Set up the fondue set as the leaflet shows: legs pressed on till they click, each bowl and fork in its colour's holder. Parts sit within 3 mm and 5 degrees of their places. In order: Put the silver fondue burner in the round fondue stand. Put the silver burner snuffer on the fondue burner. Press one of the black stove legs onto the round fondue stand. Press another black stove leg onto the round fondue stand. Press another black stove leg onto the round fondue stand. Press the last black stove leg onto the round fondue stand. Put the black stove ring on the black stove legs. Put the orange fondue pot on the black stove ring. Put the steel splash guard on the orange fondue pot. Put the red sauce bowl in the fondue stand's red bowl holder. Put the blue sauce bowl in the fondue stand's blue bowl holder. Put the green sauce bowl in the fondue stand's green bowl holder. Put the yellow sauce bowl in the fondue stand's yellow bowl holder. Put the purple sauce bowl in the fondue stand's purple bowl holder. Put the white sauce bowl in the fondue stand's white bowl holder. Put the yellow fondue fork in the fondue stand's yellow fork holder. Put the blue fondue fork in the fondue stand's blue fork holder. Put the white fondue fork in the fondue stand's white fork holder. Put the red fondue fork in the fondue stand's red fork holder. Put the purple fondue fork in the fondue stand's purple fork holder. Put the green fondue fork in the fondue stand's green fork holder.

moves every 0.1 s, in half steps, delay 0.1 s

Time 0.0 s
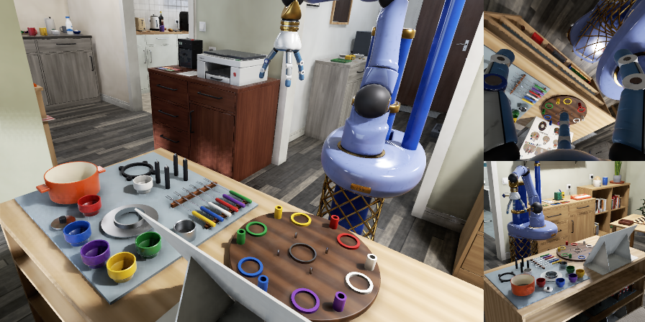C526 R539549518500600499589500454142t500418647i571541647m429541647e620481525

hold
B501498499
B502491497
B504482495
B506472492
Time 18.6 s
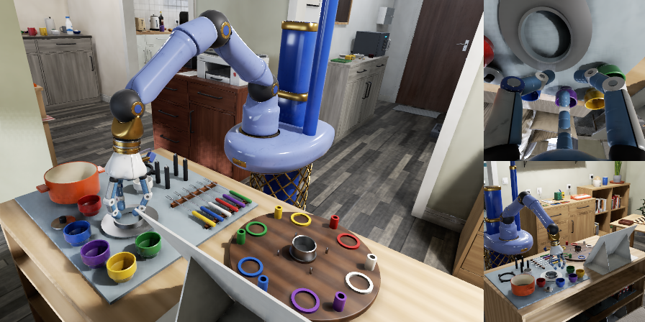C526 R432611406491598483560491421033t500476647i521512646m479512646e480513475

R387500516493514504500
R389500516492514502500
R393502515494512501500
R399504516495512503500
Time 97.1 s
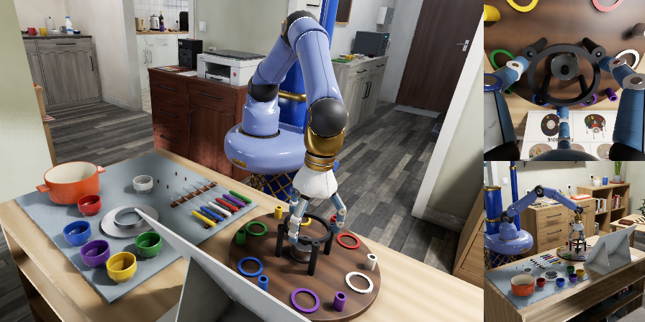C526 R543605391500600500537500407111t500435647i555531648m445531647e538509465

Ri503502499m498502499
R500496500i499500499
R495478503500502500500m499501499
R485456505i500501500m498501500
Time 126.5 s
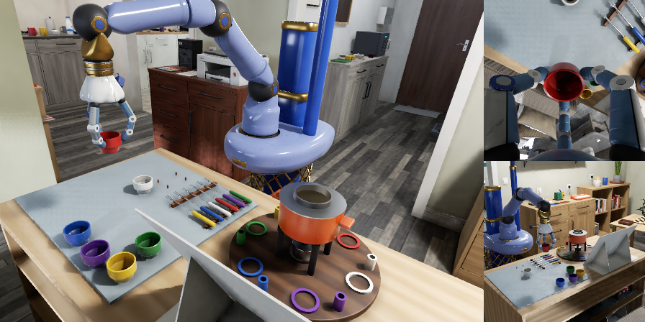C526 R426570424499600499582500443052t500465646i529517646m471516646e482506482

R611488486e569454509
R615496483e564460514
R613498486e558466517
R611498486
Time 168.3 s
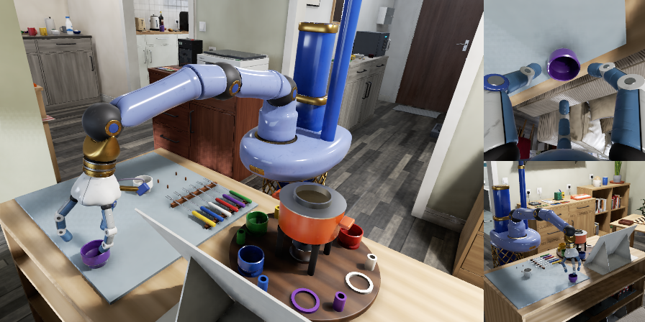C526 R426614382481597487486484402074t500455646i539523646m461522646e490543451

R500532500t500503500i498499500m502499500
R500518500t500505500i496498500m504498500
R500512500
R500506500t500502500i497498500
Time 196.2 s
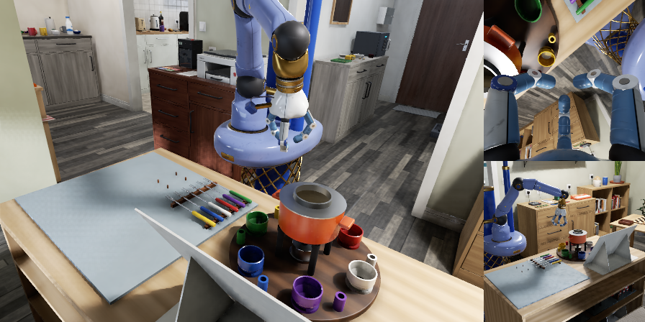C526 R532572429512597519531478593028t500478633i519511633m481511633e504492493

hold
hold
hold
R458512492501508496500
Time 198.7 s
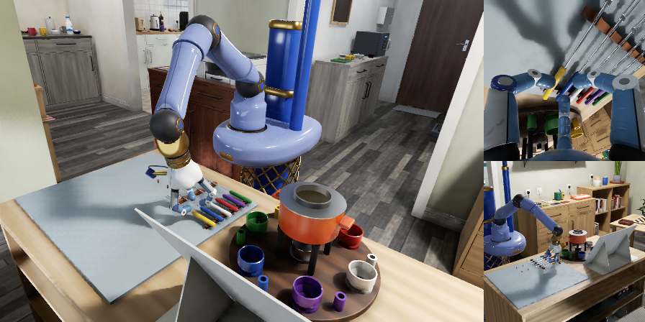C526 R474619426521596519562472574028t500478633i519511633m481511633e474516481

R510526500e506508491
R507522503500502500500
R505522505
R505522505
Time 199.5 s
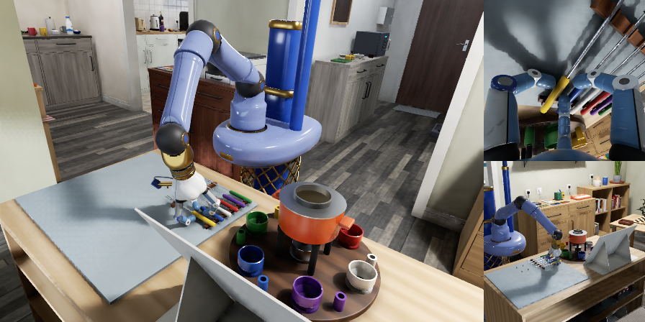C526 R477628426521596518563473573028t500478633i519511633m481511633e474519479

hold
Rt500505500i495498500m504498500
R500500500
Ri495498500m504498500
Rt500504500i495497500m504497500
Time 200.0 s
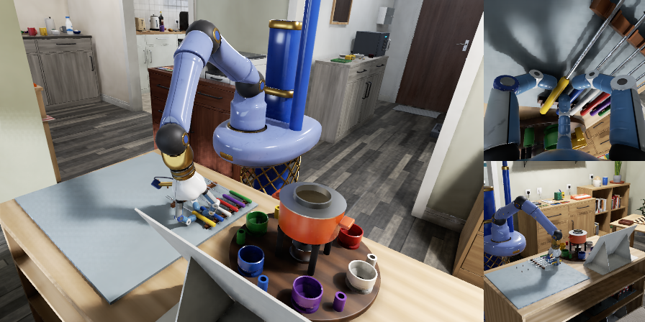C526 R476628426521596517563473573022t500481633i516509633m483510633e474519479

Rt500499500i495497500m504497500
Ri495497500m504497500
Rt500498499i500500499m505497500
Rm505497500
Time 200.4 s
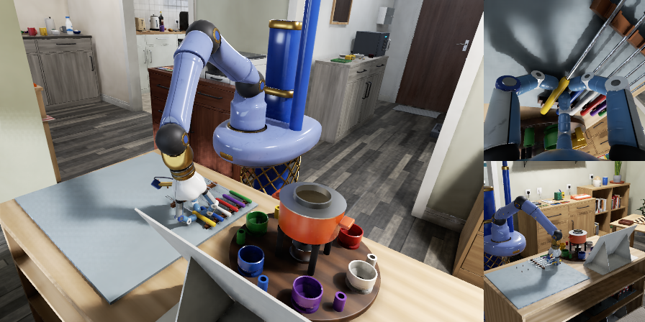C526 R476628426521596517563473573015t500481633i512507633m487507633e474519479

Rm505497499
Rm505497499
Rm505496499
Rm505496499
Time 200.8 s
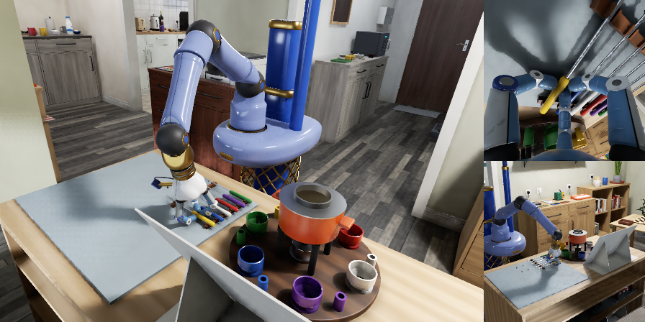C526 R477628426521596517563473573014t500480633i513508632m492506633e474519479

Rt500504499i497498498m503497497
Rt500509495i490494493m509493491
R500496500t500514492i485491488m514490485
R500490500t500513491i486491488m515489484
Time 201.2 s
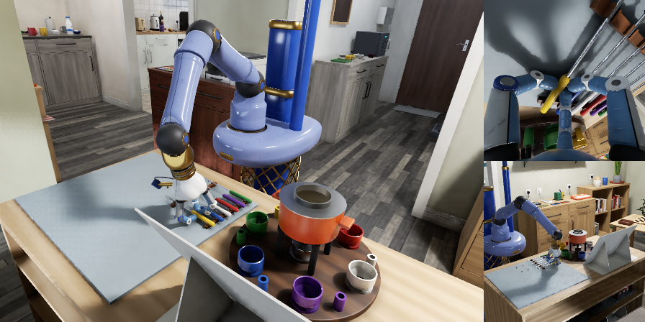C526 R477628426521596517563473573009t500482632i510506631m495505632e474519479

R500484500t500514492i487491489m514489486
R500478500
R500470500
R500466500
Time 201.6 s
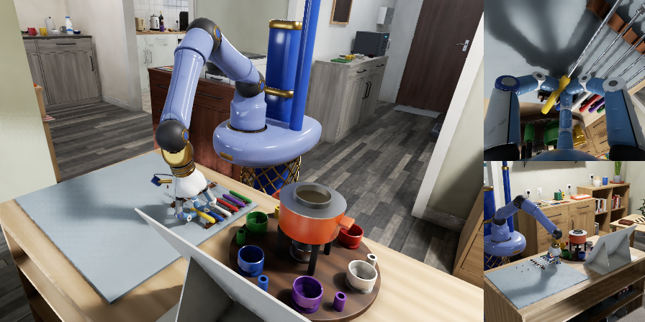C526 R476625426521596517563473573006t500484631i508506630m496505631e475517480

R500472500
R500486500
R500496500
hold
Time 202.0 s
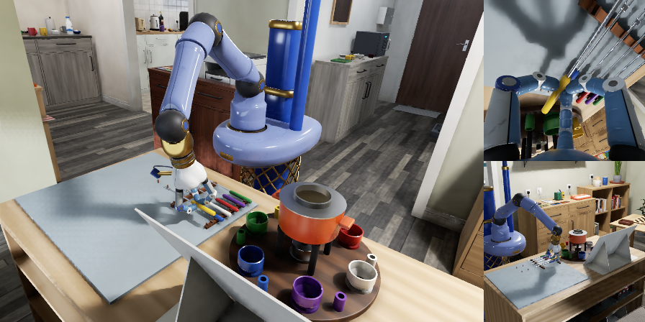C526 R477620426521596517563473573006t500484632i508506630m496505631e475514481

hold
R511492504506490511500
R520484508513480522500
R526478509516476527500
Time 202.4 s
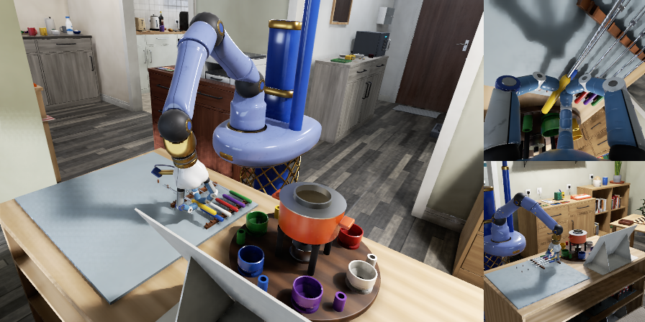C526 R478618427513597523560474576006t500484632i508506630m496505631e480513480

R526480509516476527500
R526482509516476527500
R526482509514476530500
R526480509512476532500
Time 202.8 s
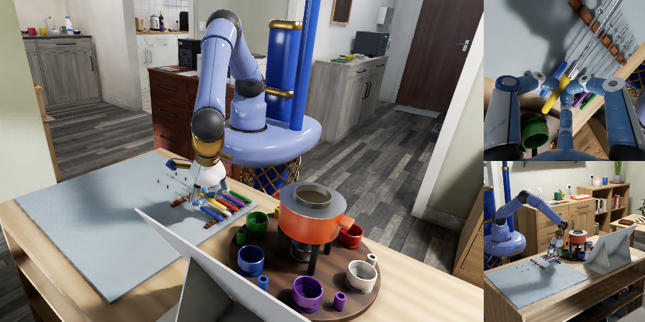C526 R483614429490594533552477582006t500484632i508506630m496505631e492511476

R526478507512476530500
R526478507512476530500
R525480505510478531500
R527478505507478533500
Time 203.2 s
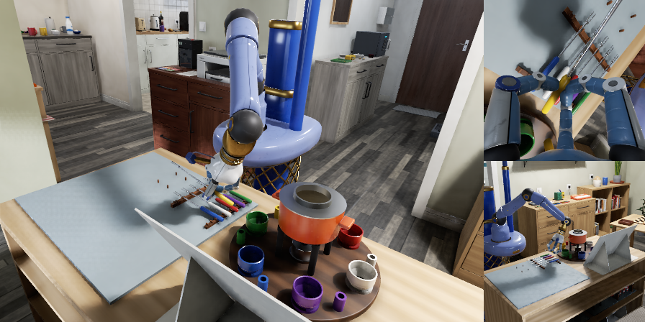C526 R488610431464586536542481588006t500484632i508506630m497505631e504510475

R529478502505476534500
R529476500504476532500
R530476498504476532500
R532476498502476532500
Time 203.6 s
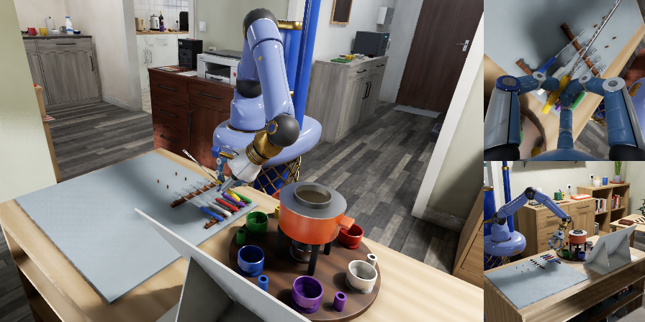C526 R492605431443576531532486594006t500484632i508506630m497505631e513509475

R535476499500476533500
R536476499498476531500
R538476497498476531500
R540476496498476531500
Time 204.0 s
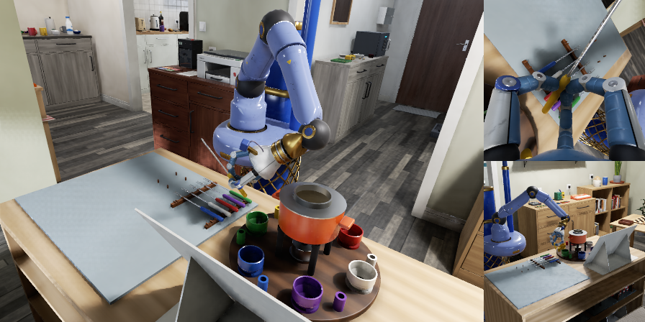C526 R500599430421559518517493598006t500484632i508506630m497505631e527510476

R542478498496474529500
R544478497493472528500
R546480497493472528500
R549482499493474528500
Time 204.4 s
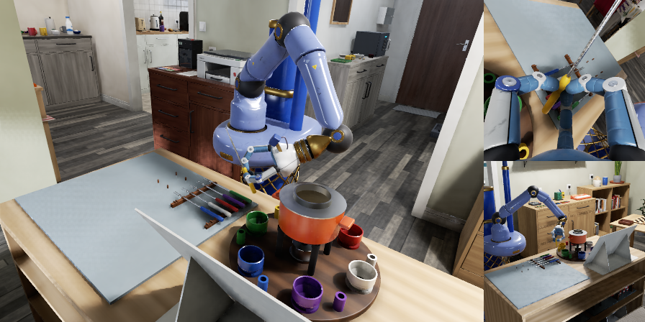C526 R508594429410544502501498600006t500484632i508506630m497505631e535510478

R549484500493472528500
R551484502491470526500
R553488502491470524500e555512522
R554494504492470522500
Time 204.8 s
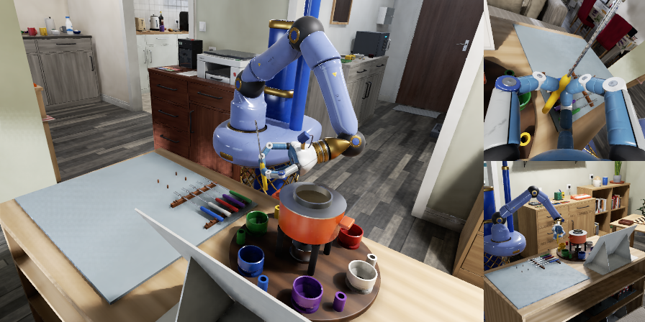C526 R518590428405525481481502598006t500484632i508506630m497505631e546512482

R552500506492470522500
R544512506492472520500
R533524504493476518500
R517528503
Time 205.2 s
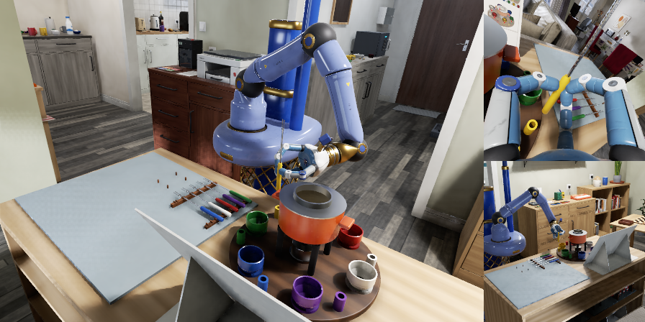C526 R528591428409509461461503592006t500484631i508506630m497505631e556516485

R507524503
R500514500500498500500
hold
hold
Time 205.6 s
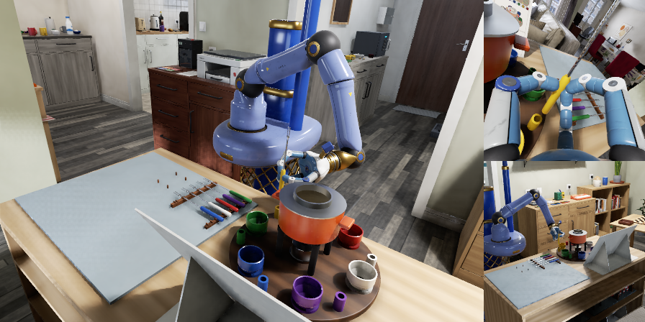C526 R530595428410506457457503590006t500484631i508506630m497505631e560521485

hold
hold
hold
R498500500
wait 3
R502516500496502503500
R504532497493502505500
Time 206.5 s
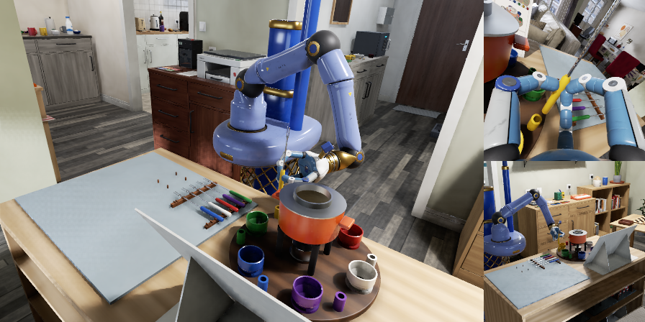C526 R530595428410507457457503590006t500484631i508506630m497505631e560521485

R504534497495502505500
R502526500
R500520500
R500516500
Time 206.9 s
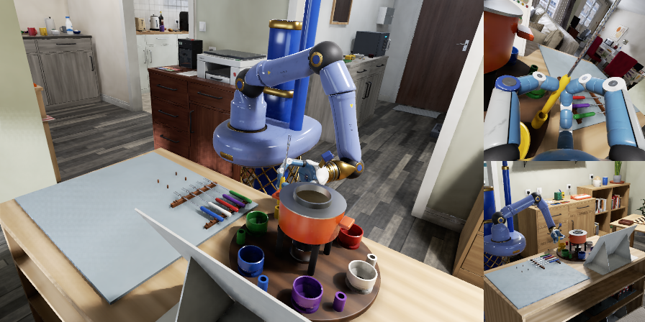C526 R530601428409502458458504591006t500484631i508506630m497505631e562528483

R498516500
R498516500
R500510500
hold
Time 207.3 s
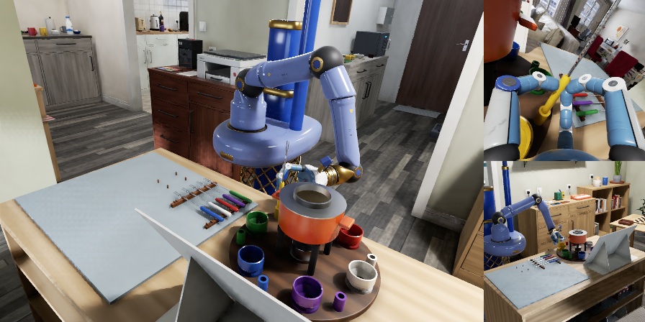C526 R530605428409503458458504591006t500484632i508506630m497505631e563531482

hold
hold
R500510500
R500520500
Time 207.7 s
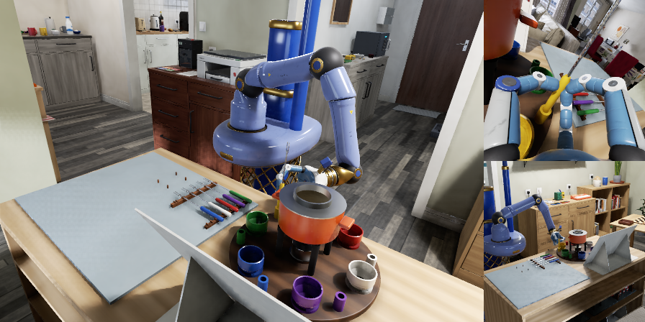C526 R530605428409503458458504591006t500484631i508506630m497505631e563531482

R500524500
R498520502
R498518502
R500512500
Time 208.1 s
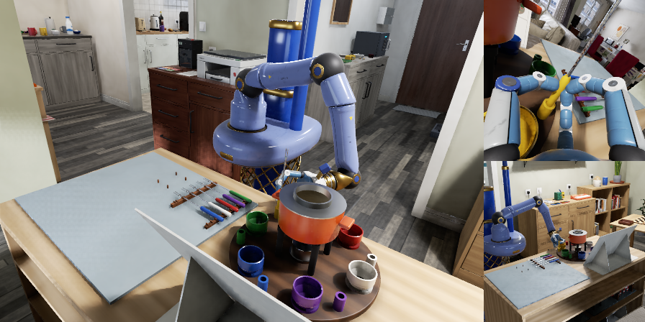C526 R530610428409503458458504591006t500484632i508506630m497505631e564536481

R500506500
hold
hold
hold
Rt500506497i493495495m507494494
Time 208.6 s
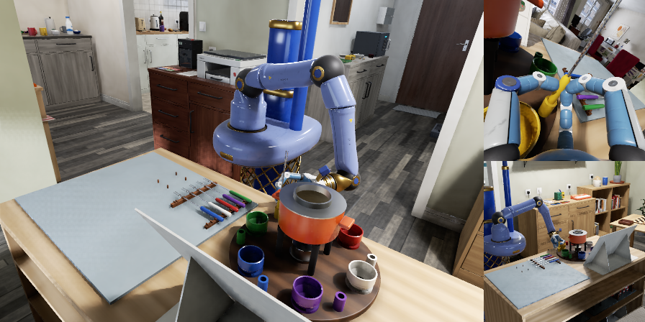C526 R530611428409503458458504591006t500484631i508506630m497505631e564537481

Rt500499500i499500500m501500500
R500500502i501500500m499500500
Rt500499500i502501500m499501500
Rt500499499m498501499
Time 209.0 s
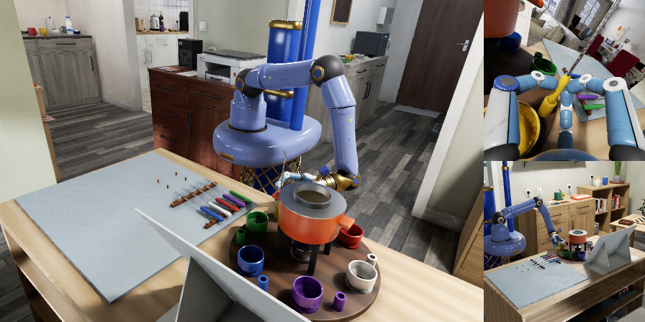C526 R530611428409503458458504591010t500482632i510507631m495507632e564537481

Rt500498499i502501500m498501499
Rt500494501i506503501m489504500
Rt500495500i507503501m487504501
Rt500498500m490503501
Rt500502500m495501501
